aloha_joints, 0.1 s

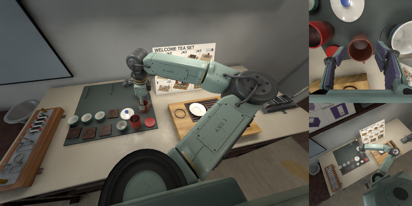R joints 68 105 -80 123 -71 89 -21, 615 -24 87, 0 0 -100, 98 -21 -1, 70. Torso joints 605. Base. Head -11 50. Camera 232 -15 530, 63 -12 -77, -19 -98 0
[1.182, 1.840, -1.401, 2.147, -1.247, 1.562, -0.373, 0.58, 0.605, 0.000, 0.000, 0.000, -0.191, 0.874]

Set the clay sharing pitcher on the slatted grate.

[1.180, 1.819, -1.444, 2.164, -1.290, 1.534, -0.365, 0.58, 0.605, 0.000, 0.000, 0.000, -0.192, 0.874]
